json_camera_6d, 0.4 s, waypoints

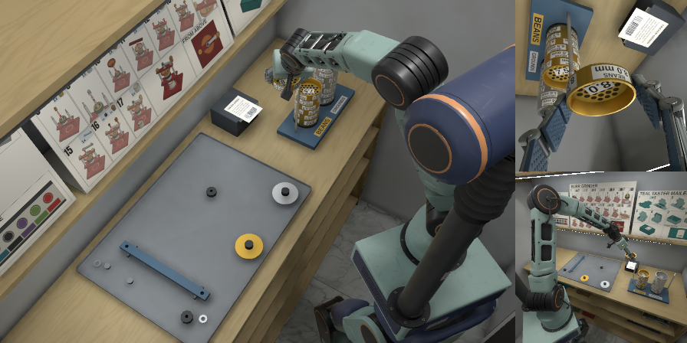R 80 -260 1374, -4 3 100, -100 6 -5, 78. Base. Camera 1252, 0 -59 -81
{"arm": {"position": [0.080, -0.260, 1.374], "rotation": [0.059, 0.998, -0.031, -0.997, 0.058, -0.045], "gripper": 0.078}, "base": [0.000, 0.000, 0.000]}

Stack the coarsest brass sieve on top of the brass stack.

{"arm": {"position": [0.145, -0.321, 1.402], "rotation": [-0.041, 0.999, -0.027, -0.999, -0.040, 0.035], "gripper": 0.072}, "base": [0.000, 0.000, 0.000]}
